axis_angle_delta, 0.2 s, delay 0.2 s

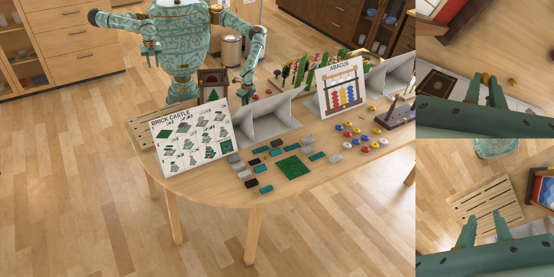R 406 -206 334, 1 0 -100, -1 100 0, 32. L 565 291 84, 0 0 -100, -45 89 0, 17. Base. Camera 1953 -243 1209, -71 15 -69, 23 97 -2

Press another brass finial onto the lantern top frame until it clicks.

right position: 0.0 0.0 0.0
left position: 0.0 0.1 9.8; rotation: 0.01 0.99 0.16 0.3; gripper: 0.0
